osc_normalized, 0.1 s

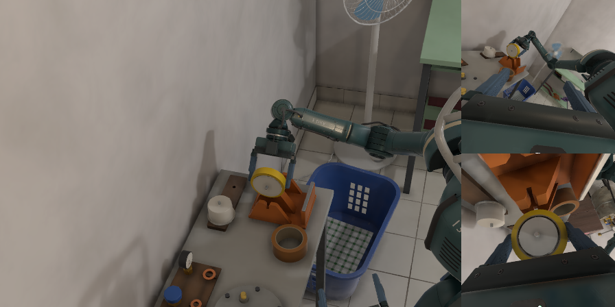R 522 -358 145, 21 69 -69, -96 30 1, 100. L 344 106 292, 7 -100 -7, -94 -9 32, 110. Base. Camera 461 837 1408, 10 -72 -69, -99 -5 -9

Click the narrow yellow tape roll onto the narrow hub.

[0.001, 0.000, -0.029, 0.000, 0.000, 0.000, -0.56, 0.000, 0.000, 0.000, 0.000, 0.000, 0.000, -1.00, 0.000, 0.000, 0.000]
